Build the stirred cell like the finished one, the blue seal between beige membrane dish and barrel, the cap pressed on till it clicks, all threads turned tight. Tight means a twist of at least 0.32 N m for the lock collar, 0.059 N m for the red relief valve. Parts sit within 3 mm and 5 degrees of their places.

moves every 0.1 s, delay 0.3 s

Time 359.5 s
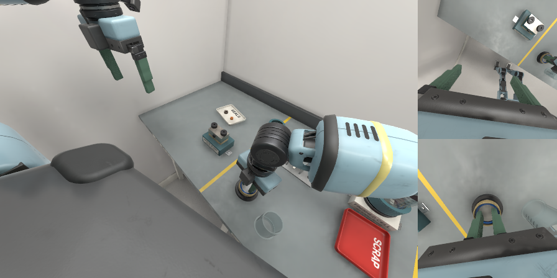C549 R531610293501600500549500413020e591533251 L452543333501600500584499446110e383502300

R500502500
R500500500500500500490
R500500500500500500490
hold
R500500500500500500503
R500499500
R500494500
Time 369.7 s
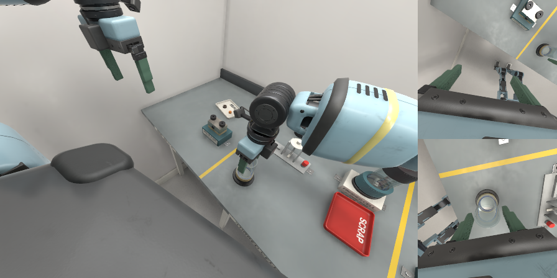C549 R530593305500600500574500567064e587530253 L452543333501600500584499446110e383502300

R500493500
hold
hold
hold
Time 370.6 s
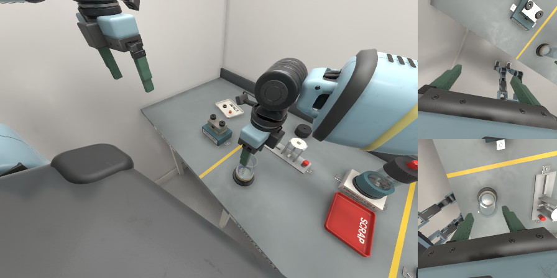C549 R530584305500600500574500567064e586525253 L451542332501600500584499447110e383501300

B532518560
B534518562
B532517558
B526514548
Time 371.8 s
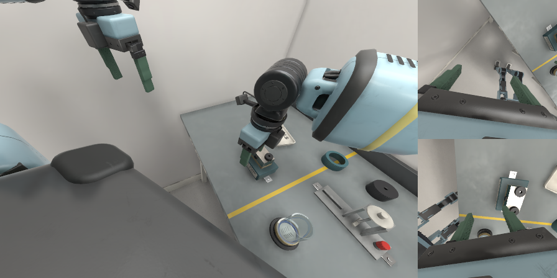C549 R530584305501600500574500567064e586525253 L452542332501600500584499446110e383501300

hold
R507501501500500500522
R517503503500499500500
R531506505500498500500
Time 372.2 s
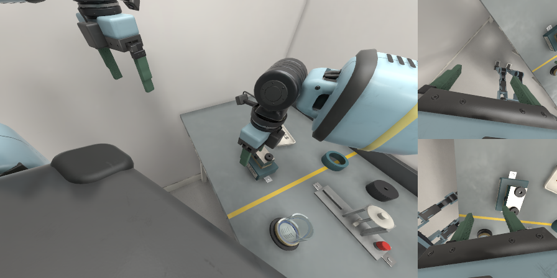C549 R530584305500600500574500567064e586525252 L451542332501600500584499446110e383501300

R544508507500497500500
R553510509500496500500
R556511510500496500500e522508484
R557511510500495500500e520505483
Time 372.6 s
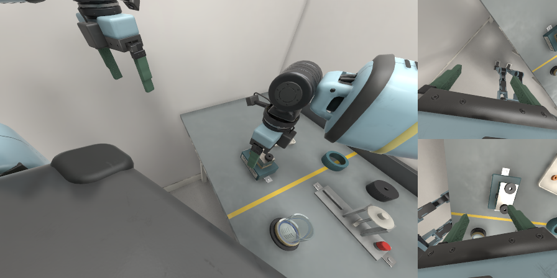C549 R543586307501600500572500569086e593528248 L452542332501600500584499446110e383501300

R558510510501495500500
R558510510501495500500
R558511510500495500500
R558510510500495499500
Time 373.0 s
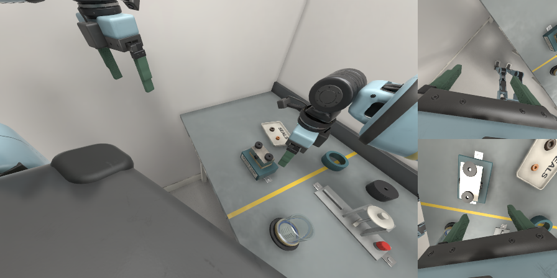C549 R568591311500600500567500574086e602532241 L452542332501600500584499446110e383501300

R558510510501495499500
R557511510501495500500e501507500
R555512510500496500500e495508505
R547512509500496499500e491509510
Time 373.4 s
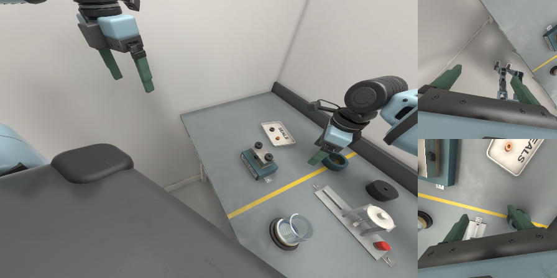C549 R594596314500600500561500579086e605537238 L452543332501600500584499447110e383501300

R537513507501497499500
R523513504
R511509503
R504505502500499499500
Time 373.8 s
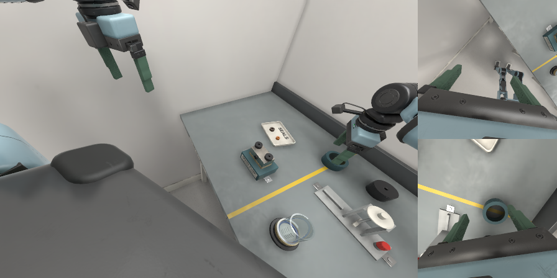C549 R615601317499600500557501582086e602540241 L452542332501600500584499447110e383501300

R501502501
hold
hold
hold
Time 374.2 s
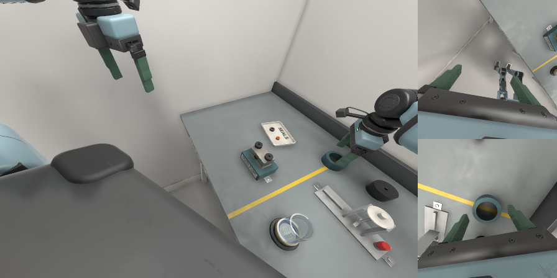C549 R618604318500600500556500583086e601542243 L452542332501600500584499446110e383501300

R501506498
R502512496
R502516497499500500500
R501516499
R499514501
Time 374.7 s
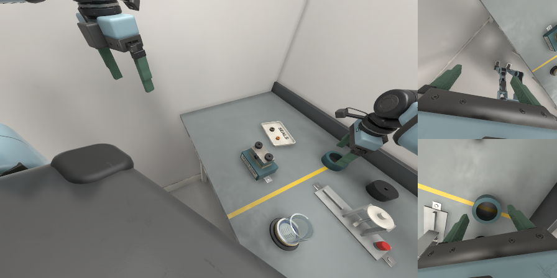C549 R618606317500600500556500583086e602544242 L452542332501600500584499446110e383501300

R499509501500500500473
R500504500
hold
hold
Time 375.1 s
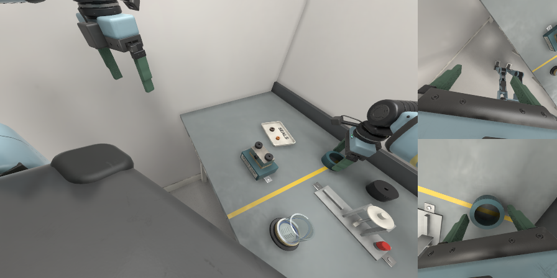C549 R618612317500600499556501583086e600547243 L451542332501600500584499447110e383501300

R500499500
R500492500500498500500
R499483498500494500500
R492471493500483500500
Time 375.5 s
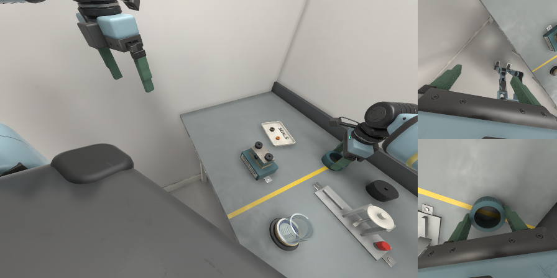C549 R618613317500600499556501583070e600547243 L451542332501600500584499447110e383501300

R484462487500472500500e519476480
R476462479500464500500e523475472
R468470472500460500500e522478472
R465479469500458500500
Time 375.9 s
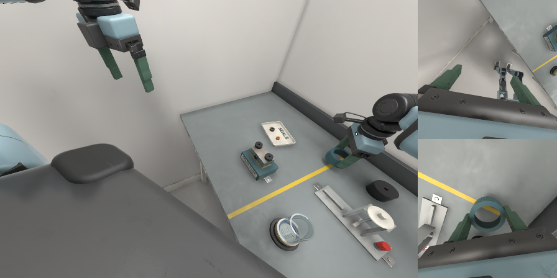C549 R615601314501600499533500594070e606540238 L451542332501600500584499446110e383501300

R465484470500458501500
R465490470499458501500
R465490471499459500500e509493483
R465492470499459500500e507493486
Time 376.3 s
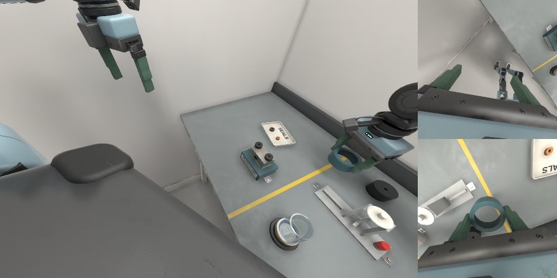C549 R601591302501600501472500596070e614533226 L452543332501600500584499446110e383501300

R465492471499458501500e506497488
R465493471499458501500e504499492
R465492471500458501500e504496491
R464492469500458500500e502494494
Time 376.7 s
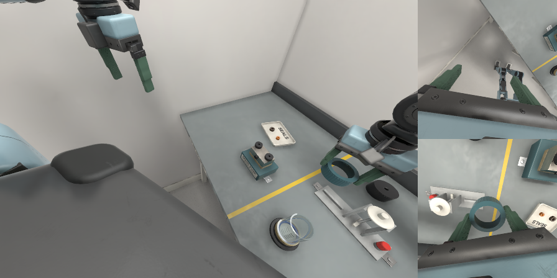C549 R585586289501600500421500561070e618531219 L451542332501600500584499446110e383501300

R464491469500459500500
R462492467499459500500
R461493466499460500500
R464496469499466501500e496497507
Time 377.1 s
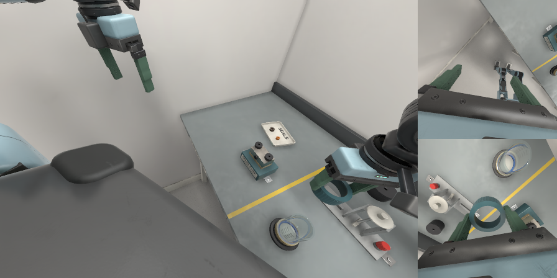C549 R570583277501600501400501502070e619529217 L452543332501600500584499446110e383501300

R469499474499473501500e496495508
R479503483499482501500e496499507
R489505492500491500500
R496505497500497500500
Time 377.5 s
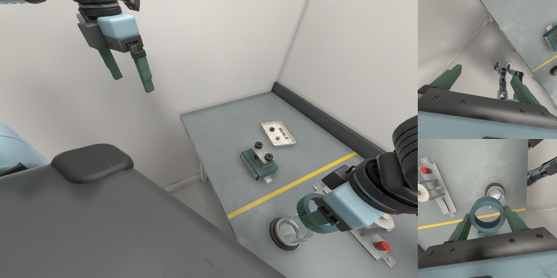C549 R554581263500600500413500451070e617527219 L451542332501600500584499447110e383501300

R499503499
hold
hold
hold
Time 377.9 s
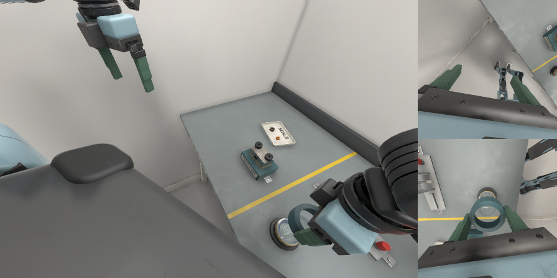C549 R551582261500600500417500444070e617528221 L451542332501600500584499447110e383501300

R500505500
R500510501
R500515501
R500518501
R500519500
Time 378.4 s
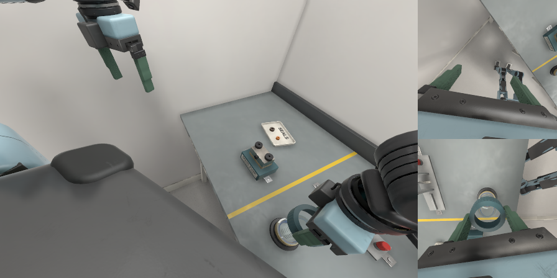C549 R551585261500600500417500444070e617530221 L451542332501600500584499446110e383501300

R500516500
R500512500
R500508500
R500504500
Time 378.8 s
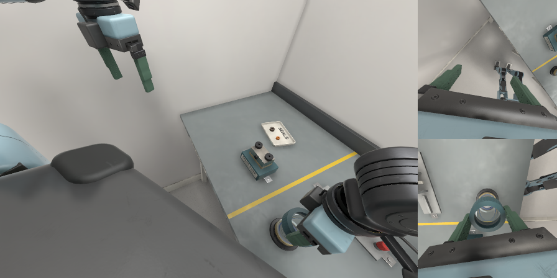C549 R551593261500600500417500444070e617535222 L451542332501600500584499447110e383501300

hold
hold
R500505500
R500512500
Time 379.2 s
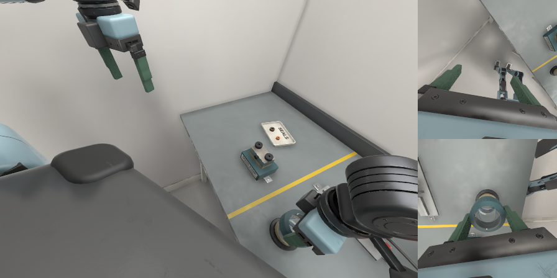C549 R551595261500600500417500444070e617536222 L451542332501600500584499447110e383501300

R500517500
R500520500
R500520499e499508501
R500517499
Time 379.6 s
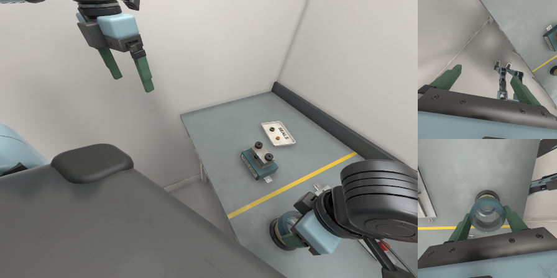C549 R551599261500600500417500444070e617539222 L451542332501600500584499446110e383501300

R500512500
R500509500
R500507500
R500506500
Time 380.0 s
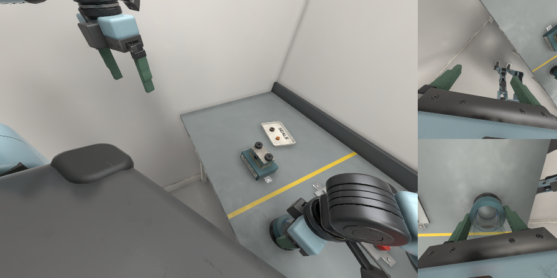C549 R551607261500600500417500444070e617543222 L452543332501600500584499447110e383501300

R500504500
R500504500499500501500
hold
hold
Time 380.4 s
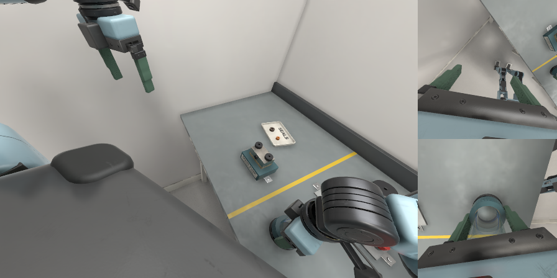C549 R551609262501600500417501444070e617544223 L452543332501600500584499447110e383501300

R500504500500513501500
R500503500500528500500
R500503500500542500500
R500503500500552500500
R500503500500557500500e501506499
R500503500500559500500
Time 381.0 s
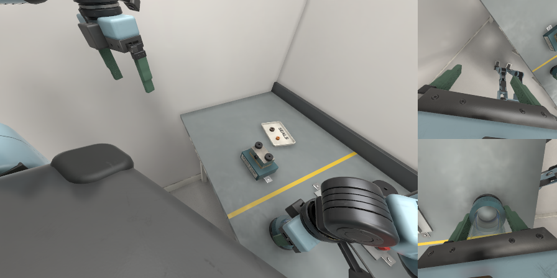C549 R551609261501600500405501469070e617545223 L452543332501600500584499446110e383501300

R500503500500560500500
R500503500500560500500
R500503500500560500500e500506499
R500503500500560500500
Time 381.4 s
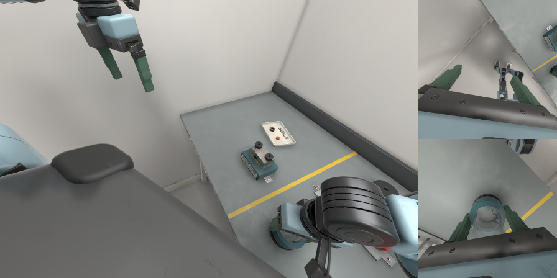C549 R551609261501600500414501551070e617548222 L451542332501600500584499446110e383501300

R500503501500560500500
R500503501500560500500
R501503500500560500500e500507498
R501503500500560500500
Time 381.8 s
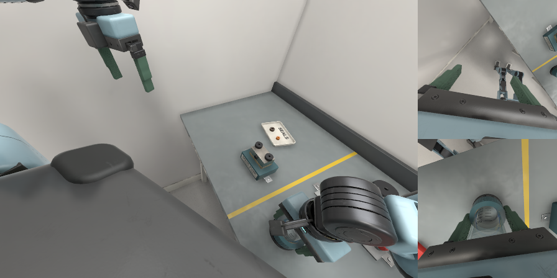C549 R550609261501600500486500599070e616550222 L452542332501600500584499446110e383501300

R501503500500560500500
R501503500500560500500
R501503500500560500500
R501503500500560500500e499507499
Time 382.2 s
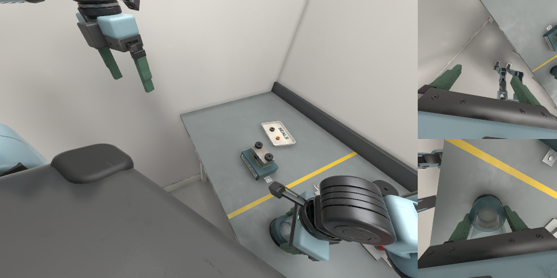C549 R551609262501600500569500573070e616554221 L452542332501600500584499446110e383501300

R501503500500560500500
R501503500500560500500
R501503500500560500500
R501503500500560500500e499508498
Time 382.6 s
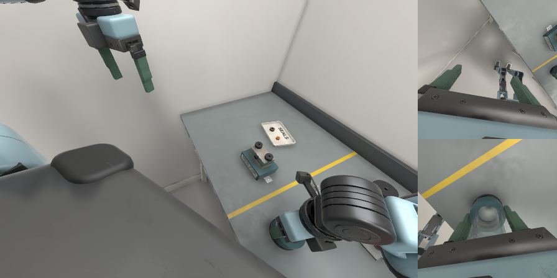C549 R551609262501600500600499492070e616557221 L451542332501600500584499447110e383501300

R500503500500560500500
R500503500500559500500
R500503500500550500500
R500503500500537500500
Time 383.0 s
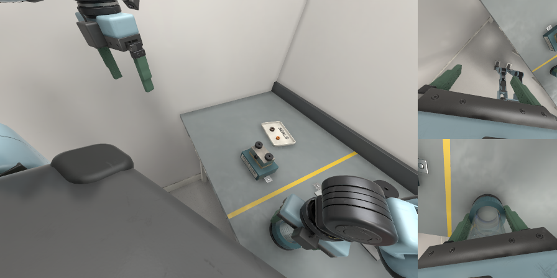C549 R551609262501600500556500417070e615560220 L451542332501600500584499446110e383501300

R500502500500521500500
R500502500500508500500
hold
hold
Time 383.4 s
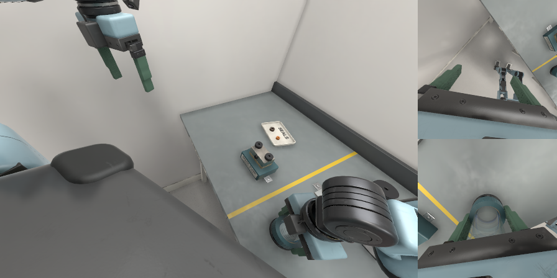C549 R551609261501600500494500400070e615564220 L451542332501600500584499447110e383501300

R500501500
R500500500500500500513
hold
R500499500
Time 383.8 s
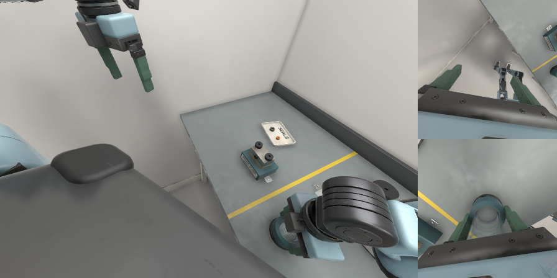C549 R551609261501600500491500400070e615564219 L451542332501600500584499446110e383501300

hold
R500500500500497500500
R500500500500482500500e502494500
R500500500500466500500
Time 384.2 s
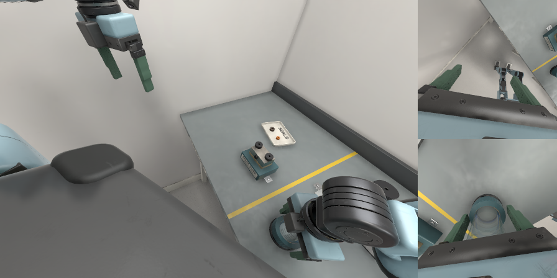C549 R551609261501600500491500400083e615564219 L451542332501600500584499446110e383501300

R500500500500453500500
R500500500500445501500
R500499500500442501500e503490500
R500499500500441500500
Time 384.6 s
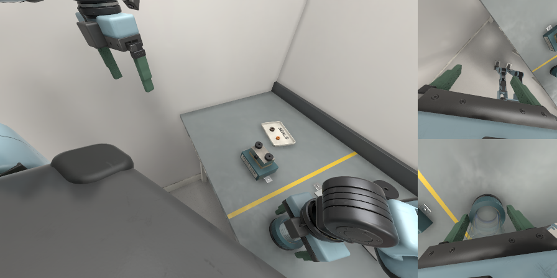C549 R551609261501600500536500407083e615561220 L451542332501600500584499447110e383501300

R500500500501441500500
R500500500500441500500e501492501
R500500500500441500500
R500500500500441501500
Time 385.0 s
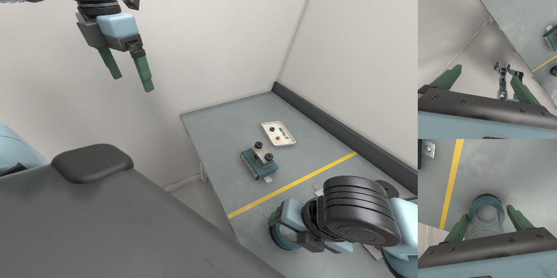C549 R551608261500600500595500470083e616558220 L451542332501600500584499446110e383501300

R500500500500441501500e501491501
R500500500501441500500
R500500500501441500500
R500500500500441500500
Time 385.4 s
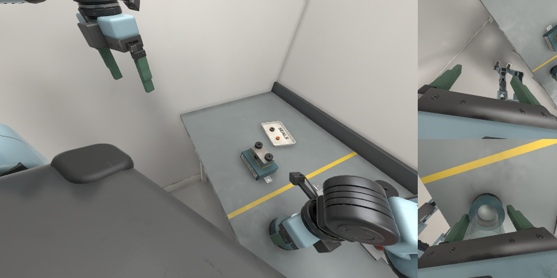C549 R551609261499600499583501555083e617555220 L452542332501600500584499447110e383501300

R500500500500441500500e500491503
R500499500501441500500
R500499500501441500500
R500500500500441500500
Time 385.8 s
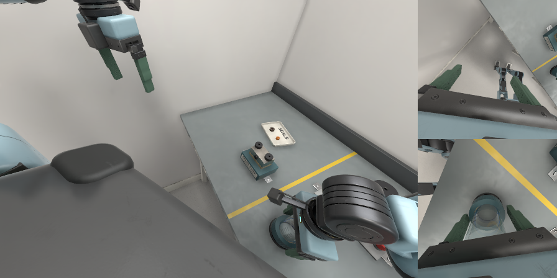C549 R551609261500600499509501600083e617552221 L452543332501600500584499446110e383501300

R500500500500441501500e500493501
R500500500500441501500
R500500500501442500500
R499499500501441501500
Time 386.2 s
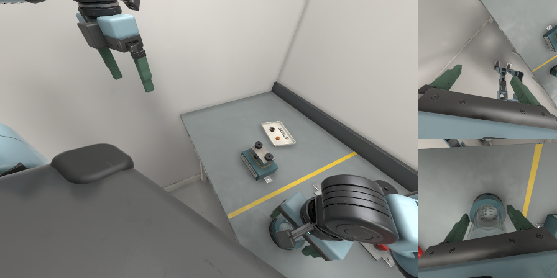C549 R551609261500600499428501569083e617549222 L452542332501600500584499447110e383501300

R500499500500441501500e500492501
R500500500500442500500
R500500500501449500500
R500500500501458501476
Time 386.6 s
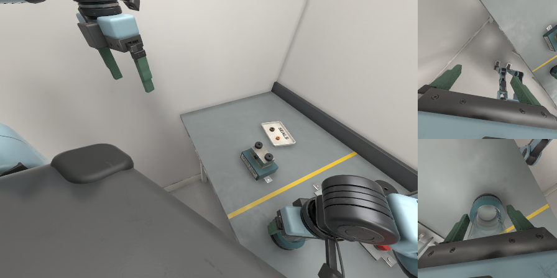C549 R551608261500600499401500487083e617546222 L452542332501600500584499446110e383501300

R500500500500475501500
hold
hold
R500500500500503500500
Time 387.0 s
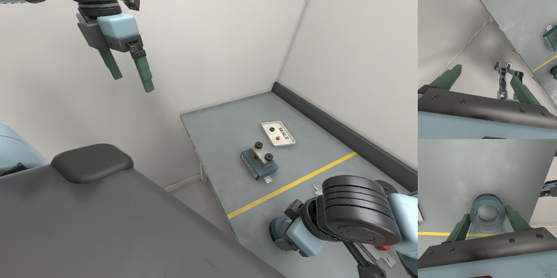C549 R551608261500600500426500433071e617545222 L452542332501600500584499446110e383501300

R500502500500519500500
R500503500499537500500e500502500
R500503499499550500500
R500503499499557500500
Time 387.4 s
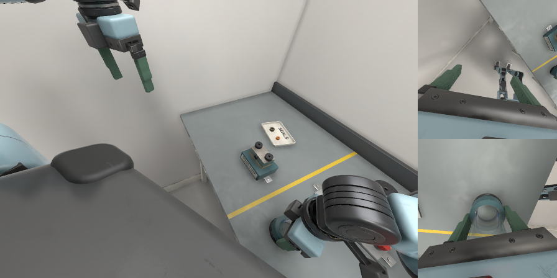C549 R551608262500600500419500441071e617546222 L452542332501600500584499446110e383501300

R500503500499559500500
R500503500499559500500e499507500
R501503500499560500500
R501503500499560500500
